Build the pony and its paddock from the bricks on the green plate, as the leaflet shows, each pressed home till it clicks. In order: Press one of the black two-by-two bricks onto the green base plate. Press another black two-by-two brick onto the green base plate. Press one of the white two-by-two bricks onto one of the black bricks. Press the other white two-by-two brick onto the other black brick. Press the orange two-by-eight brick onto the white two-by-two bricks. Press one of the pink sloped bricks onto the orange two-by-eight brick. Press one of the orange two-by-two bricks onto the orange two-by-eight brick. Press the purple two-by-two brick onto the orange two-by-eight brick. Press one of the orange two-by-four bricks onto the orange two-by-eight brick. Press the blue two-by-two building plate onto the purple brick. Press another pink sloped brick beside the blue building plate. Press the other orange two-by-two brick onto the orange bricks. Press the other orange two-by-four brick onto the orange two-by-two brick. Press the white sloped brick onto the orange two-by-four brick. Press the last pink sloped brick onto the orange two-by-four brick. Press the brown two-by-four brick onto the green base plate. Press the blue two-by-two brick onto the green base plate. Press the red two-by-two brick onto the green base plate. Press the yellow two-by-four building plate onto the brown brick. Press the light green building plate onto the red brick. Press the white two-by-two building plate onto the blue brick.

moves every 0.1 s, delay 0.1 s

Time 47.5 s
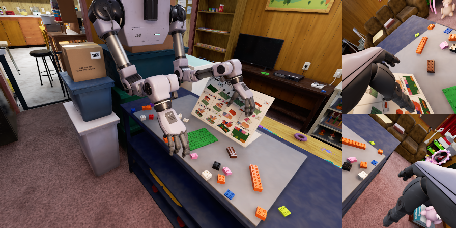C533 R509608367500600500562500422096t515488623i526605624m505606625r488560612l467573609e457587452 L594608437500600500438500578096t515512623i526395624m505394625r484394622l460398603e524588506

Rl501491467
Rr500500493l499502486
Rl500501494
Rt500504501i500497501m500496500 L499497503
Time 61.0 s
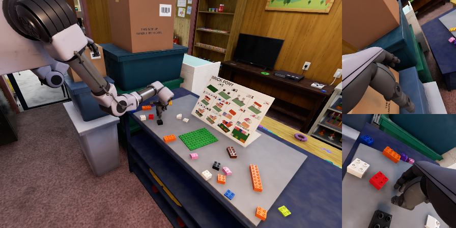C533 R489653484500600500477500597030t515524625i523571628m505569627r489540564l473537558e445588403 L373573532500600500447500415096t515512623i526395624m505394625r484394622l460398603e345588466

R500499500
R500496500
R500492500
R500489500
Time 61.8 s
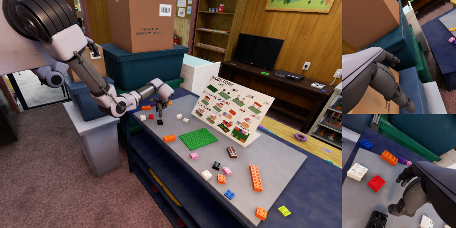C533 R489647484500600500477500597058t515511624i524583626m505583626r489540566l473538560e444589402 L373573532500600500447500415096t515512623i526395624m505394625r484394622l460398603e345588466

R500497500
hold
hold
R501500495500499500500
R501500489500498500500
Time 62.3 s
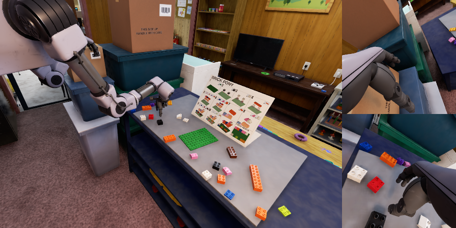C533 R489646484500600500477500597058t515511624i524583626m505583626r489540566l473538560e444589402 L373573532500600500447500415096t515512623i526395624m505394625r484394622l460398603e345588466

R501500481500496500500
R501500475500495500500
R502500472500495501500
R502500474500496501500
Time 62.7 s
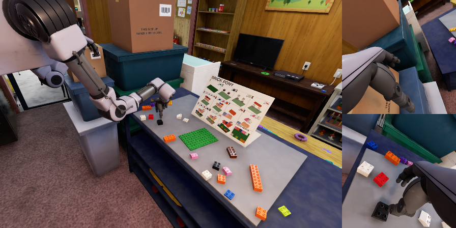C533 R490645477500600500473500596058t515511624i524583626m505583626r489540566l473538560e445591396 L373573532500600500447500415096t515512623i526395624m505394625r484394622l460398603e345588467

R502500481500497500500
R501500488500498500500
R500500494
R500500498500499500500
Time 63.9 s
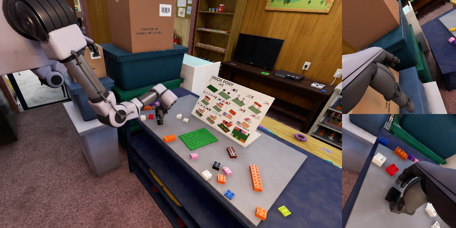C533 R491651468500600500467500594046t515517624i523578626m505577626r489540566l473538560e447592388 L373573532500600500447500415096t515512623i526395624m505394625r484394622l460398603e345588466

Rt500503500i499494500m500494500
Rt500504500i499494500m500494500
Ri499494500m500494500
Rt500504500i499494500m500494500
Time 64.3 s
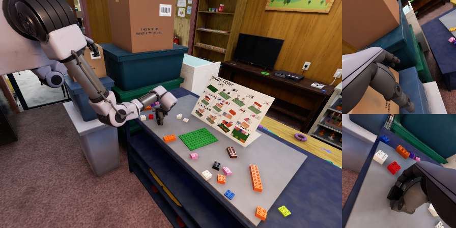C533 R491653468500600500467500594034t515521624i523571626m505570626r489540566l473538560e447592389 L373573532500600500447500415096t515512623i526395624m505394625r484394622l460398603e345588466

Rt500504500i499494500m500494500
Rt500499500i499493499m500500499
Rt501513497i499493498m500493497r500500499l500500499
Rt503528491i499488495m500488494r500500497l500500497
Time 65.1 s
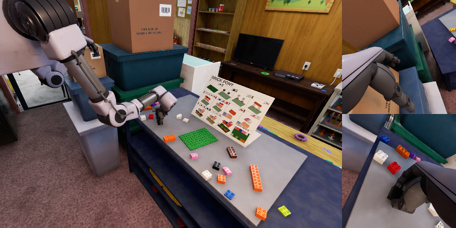C533 R491653468500600500467500594025t515524624i522565625m505565625r489540563l473538557e447592389 L373573532500600500447500415096t515512623i526395624m505394625r484394622l460398603e345588466

R500499500r500500497l500500498
R502495498
R505491495r500501497l500501498
R514490488500499500500
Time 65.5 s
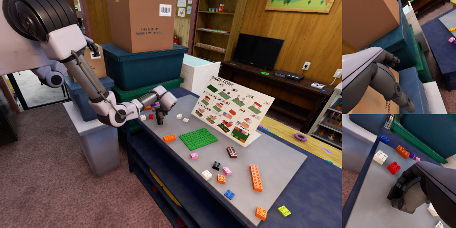C533 R491652468500600500467500594025t515524624i522565625m505565625r489540559l473538554e447592389 L373573532500600500447500415096t515512623i526395624m505394625r484394622l460398603e345588466

R523493480500497500500
R532494474500496500500r500501499l500501498
R537494469500496500500
R537495468500495501500
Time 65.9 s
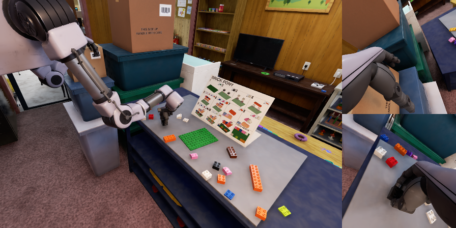C533 R500649461500600500464500593025t515524624i522565625m505565625r488541557l473539552e455589383 L373573532500600500447500415096t515512623i526395624m505394625r484394622l460398603e345588467

R538495467500495501500
R540495467500495500500
R537495468500496500500r500501499l500501500
R531497472500496500500
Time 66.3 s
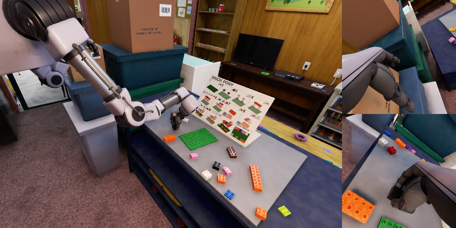C533 R517647447500600500457500590025t515524624i522565625m505565625r488542557l472539551e469582377 L374573532500600500447500415096t515512623i526395624m505394625r484394622l460398603e345588467

R525499478500497500500
R515504487
R508508493
R502506499
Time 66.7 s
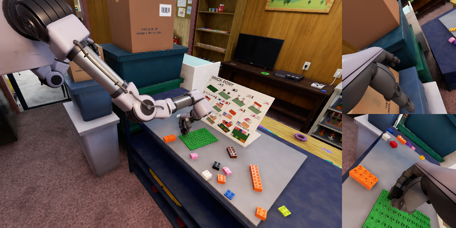C533 R528647438499600500454500589025t515524624i522565625m505564625r488543556l472540551e477577376 L374573532500600500447500415096t515512623i526395624m505394625r484394622l460398603e345588466

R500503500
R500500500500499499500
hold
R500500500500500500500
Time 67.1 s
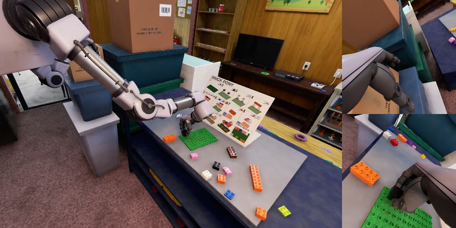C533 R528648437500600500453500588025t515524624i522565625m505564625r488543556l472540551e477576378 L373573532500600500447500415096t515512623i526395624m505394625r484394622l460398603e345588466

hold
hold
R499503502499500499500
R499506503498499499500
R499507502
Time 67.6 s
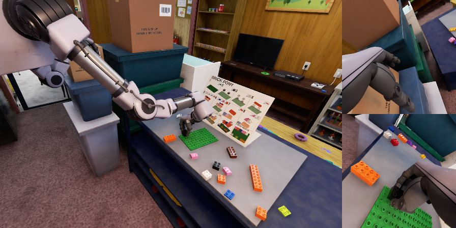C533 R528649438500600500453500588025t515524624i522565625m505564625r488543556l472540551e477577378 L374573532500600500447500415096t515512623i526395624m505394625r484394622l460398603e345588466

R500504500
R500503500
hold
R499501501
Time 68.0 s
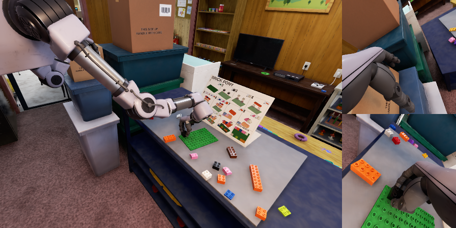C533 R528651438501600498453502588025t515524624i522565625m505564625r488543556l472540551e477576380 L373573532500600500447500415096t515512623i526395624m505394625r484394622l460398603e345588466

R498501499
R499501498
R501501497
R501501499
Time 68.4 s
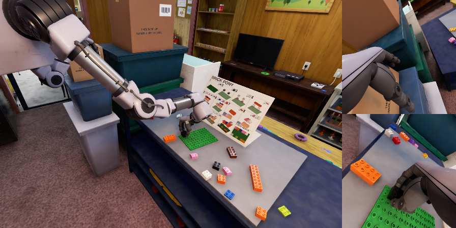C533 R528651438501600499453502588025t514524624i522565625m505565625r488543556l472540551e476577380 L374573532500600500447500415096t515512623i526395624m505394625r484394622l460398603e345588466

R501501501
R500501501
R499501501
R499502500
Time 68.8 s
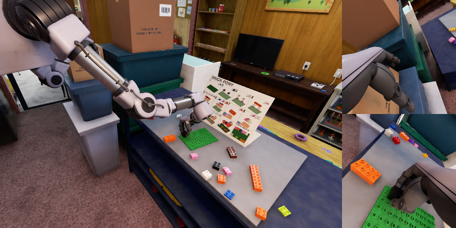C533 R528651438501600498453502588025t515524624i522565625m505564625r488543556l472540551e477576380 L374573532500600500447500415096t515512623i526395624m505394625r484394622l460398603e345588466

R499504500
R499505499
R499505499
hold
hold
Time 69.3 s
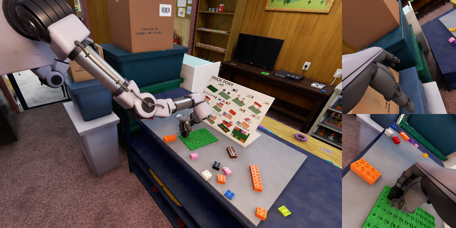C533 R528651438501600499453502588025t515524624i522565625m505564625r488543556l472540551e477576380 L374573532500600500447500415096t515512623i526395624m505394625r484394622l460398603e345588466

R499505499500500499500
R499506499
hold
hold
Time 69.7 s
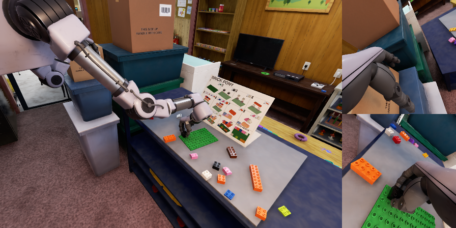C533 R528652438502600499452502588025t515524624i522565625m505564625r488543556l472540551e476577380 L374573532500600500447500415096t515512623i526395624m505394625r484394622l460398603e345588466

R499504498
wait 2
R499506498
R499507498t506536486m500483493
R498507498500500500500
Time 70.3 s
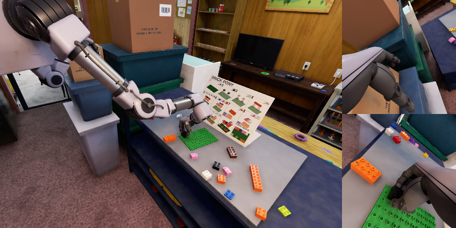C533 R528652438502600499452502588025t515524624i522565625m505564625r488543556l472540551e476577380 L374573532500600500447500415096t515512623i526395624m505394625r484394622l460398603e345588466

hold
R498506498500500500500
hold
Rt504528491i499486496m500487495
R499504499t501510498i500495499m500495499
R500502500t500499500i500501500m500501500
R500501500
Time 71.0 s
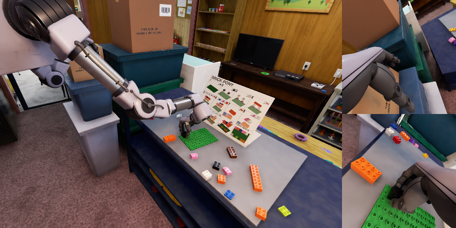C533 R528652438502600499452501588026t515524624i522565625m505565625r488543556l472540551e476577380 L374573532500600500447500415096t515512623i526395624m505394625r484394622l460398603e345588466

Ri500501500
R500500500t500500499m500501500
R500498500t500498500i500503500m500503500
R500493499t500495500i501507500m500507500r500499503l500499502
R502487498500501500500t500493500i501510500m500510500r500499505l500499504
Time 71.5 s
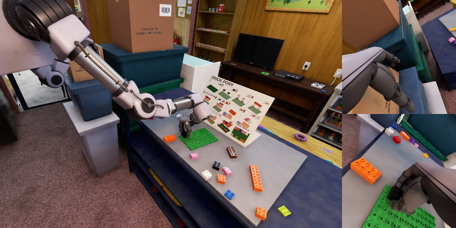C533 R528652438502600499452502588031t515521624i522567625m505567625r488543556l472540551e476577380 L373573532500600500447500415096t515512623i526395624m505394625r484394622l460398603e345588467

R506480492500505500500t500492500i501511500m500511500r500499505l500499504
R510476485500509500500t500492500i501510500m500510500r500499505l500499505
R514480475500513500500t500495500r500499505l500499504
R518486468501516501500r500499504l500499503
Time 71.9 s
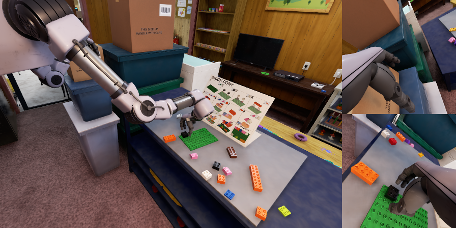C533 R530644435502600499458502591053t515512624i524580625m505580625r488541562l473539556e477576372 L373573532500600500447500416096t515512623i526395624m505394625r484394622l460398603e345588467

R521494464501518501500l500499502
R522500465501519500500
R521503465501519500500
R520504465500518500500
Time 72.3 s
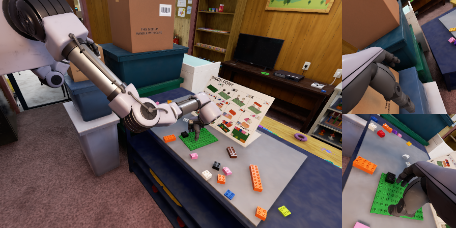C533 R539641421501600499483501598058t515510624i524583625m505583625r489540565l473537559e480571356 L374573532500600500447500415096t515512623i526395624m505394625r484394622l460398603e345588467

R521504465500518500500
R521505465500519500500
R521505464500519500500
R521505465501518500500
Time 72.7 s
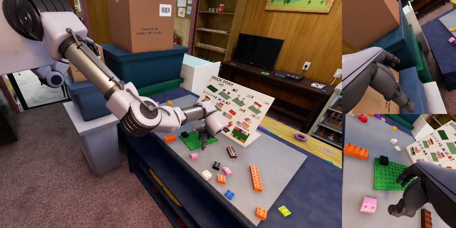C533 R548642406500600499510501599058t515510624i524583625m505583625r489540565l473537559e482565346 L373573532500600500447500415096t515512623i526395624m505394625r484394622l460398603e345588467

R521505466501518500500
R520504467500517500500
R517504470500516500500
R514503476500513500500
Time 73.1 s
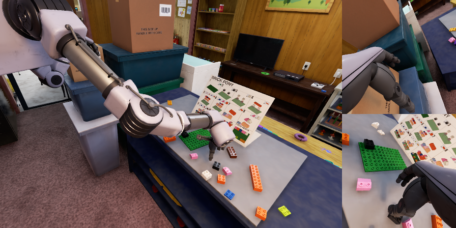C533 R557644392500600500536500593058t515510624i524583625m505583625r489540565l473537559e483561341 L373573532500600500447500415096t515512623i526395624m505394625r484394622l460398603e345588467

R510503483500509500500
R507501489500505499500
R503501495
R500501498499501500500
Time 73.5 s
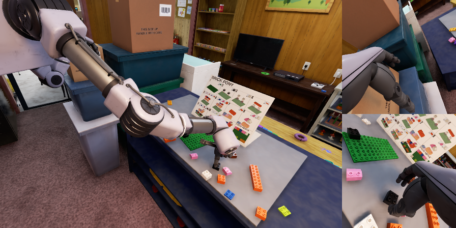C533 R562645384500600501549499587058t515510624i524583625m505583625r489540565l473537559e483560340 L373573532500600500447500415096t515512623i526395624m505394625r484394622l460398603e345588467

hold
R500500501500500500500
hold
hold
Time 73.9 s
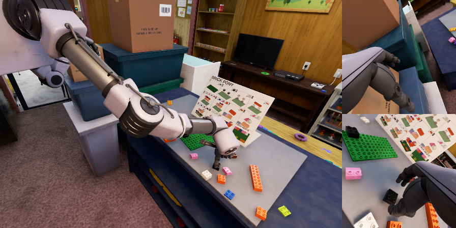C533 R562645384500600500550500587058t515510624i524583625m505583625r489540565l473537559e483560340 L373573532500600500447500415096t515512623i526395624m505394625r484394622l460398603e345588466

R500505500t500503500i500498500m500499500
R500510500t500506500i500495500m500495500
R500514501
R500515501t500505500i500495500m500495500
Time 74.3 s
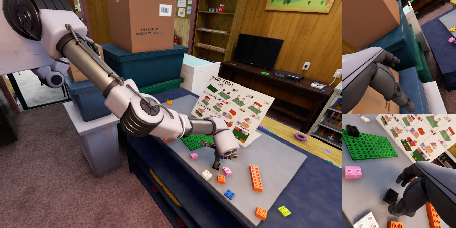C533 R562647384500600500549500587054t515512624i524581625m505581625r489540565l473537559e483562342 L373573532500600500447500415096t515512623i526395624m505394625r484394622l460398603e345588466

R500512501t500504500i500495500m500495500
R499508500t500504500i500495500m500495500
R500504499t500504500i499495500m500495500
Ri499495500m500495500
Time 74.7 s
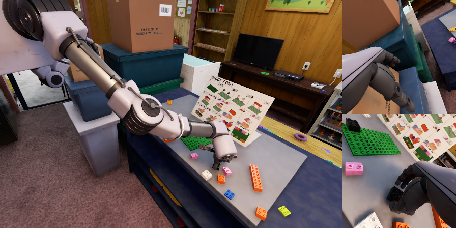C533 R562652384500600500549500587042t515518624i523575625m505575625r489540565l473537559e483564347 L373573532500600500447500415096t515512623i526395624m505394625r484394622l460398603e345588466

Rt500503500i499495500m500495500
Rt500503500i499495500m500495500
R500500500t500504500i499494500m500495500
Ri499494500m500495500
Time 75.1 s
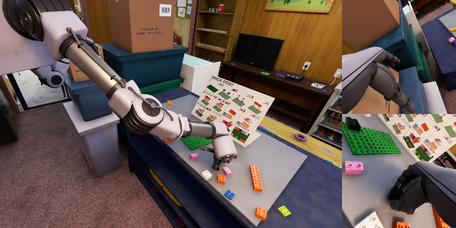C533 R562653384500600500549500587032t515522624i522568626m505568625r489540565l473537559e483565348 L373573532500600500447500415096t515512623i526395624m505394625r484394622l460398603e345588466

Rt500499500i500499500m500499500
Rt501513497i500494498m500495498r500500499l500500499
Rt503528492i499487495m500489495r500500497l500500497
Rt504537487i499482494m500484493
Rt504535487i499482494r500500497l500500497
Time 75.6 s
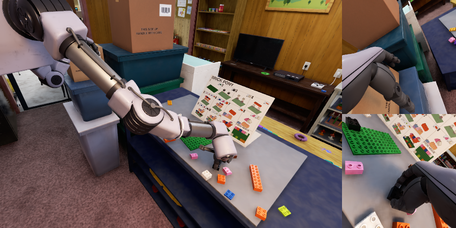C533 R562653384500600500549500587026t515524624i522565625m505565625r489541563l473537557e483565348 L373573532500600500447500415096t515512623i526395624m505394625r484394622l460398603e345588466

Rt504535486i498481493m500483492r500500497l500500498
R500499500l500500498
R500494501r500500497l500500498
R500489504499501500500
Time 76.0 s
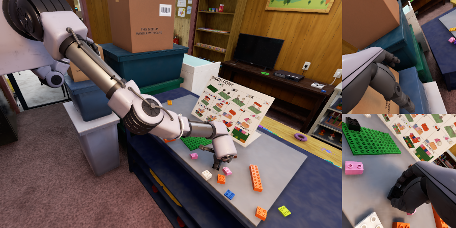C533 R562652384500600500549500587025t515525624i522565625m505565625r489541560l473537555e483565348 L373573532500600500447500415096t515512623i526395624m505394625r484394622l460398603e345588466

R498486513500503500500i498480493r500501497l500501498
R495486525500506500500
R493491537500509500500
R492496546500511500500m500483493r500501499l500501499
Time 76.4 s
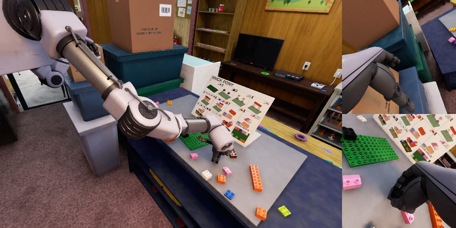C533 R561647391500600499555501584025t515525624i522565625m505565625r488541557l473538552e481564343 L374573532500600500447500415096t515512623i526395624m505394625r484394622l460398603e345588466

R492498550501512500500
R492498550500512500500
R492499548500512500500r500501499l500501499
R492499549500512499500
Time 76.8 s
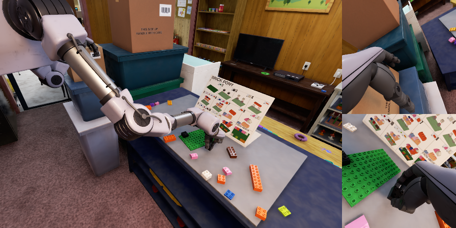C533 R557646412499600500568501573025t515525624i522565625m505566625r488542556l472539552e476574351 L373573532500600500447500415096t515512623i526395624m505394625r484394622l460398603e345588466

R492499550500512499500
R492499548500512500500
R493499547500511500500
R493499547499511499500
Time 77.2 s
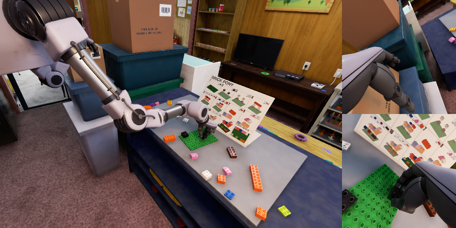C533 R553645432499600500580500560025t515525624i522565625m505566625r488543555l472540551e470582368 L373573532500600500447500415096t515512623i526395624m505394625r484394622l460398603e345588466

R493500541499510499500
R494502532500508500500
R496506518500505500500
R498508508
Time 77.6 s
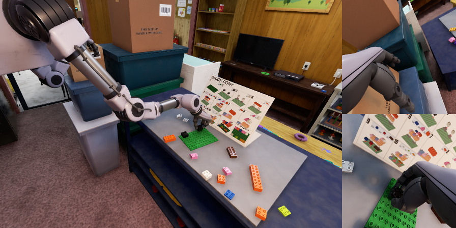C533 R550646448499600500587500549025t515525624i522565625m505566625r488543555l472540551e465584386 L373573532500600500447500415096t515512623i526395624m505394625r484394622l460398603e345588466

R499507502
hold
R501500500
hold
hold
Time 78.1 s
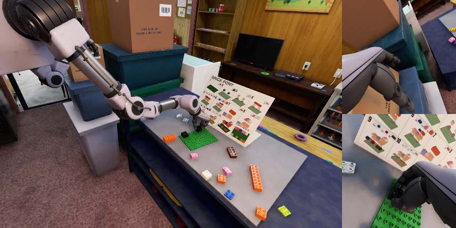C533 R550648449500600500588500548025t515525624i522565625m505566625r488543555l472540551e465584390 L373573532500600500447500415096t515512623i526395624m505394625r484394622l460398603e345588466

R501503499
R501505499501501500500
R501505500
R500504500
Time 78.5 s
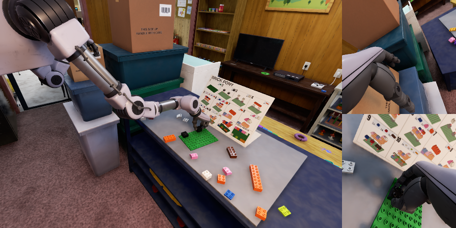C533 R550649449500600501588500548025t515525624i522565625m505566625r488543555l472540551e465583390 L373573532500600500447500415096t515512623i526395624m505394625r484394622l460398603e345588466

R500503501
hold
R499501500
R498501498
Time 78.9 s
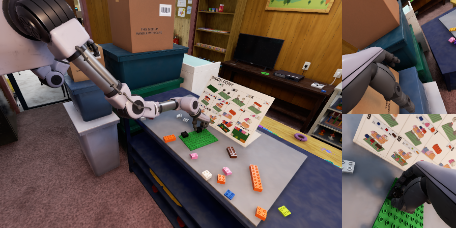C533 R550650449500600501588500547025t514525624i522565625m505566625r488543555l472540551e465583391 L373573532500600500447500415096t515512623i526395624m505394625r484394622l460398603e345588466

R499501498
R501501498
R502500500
R502500501
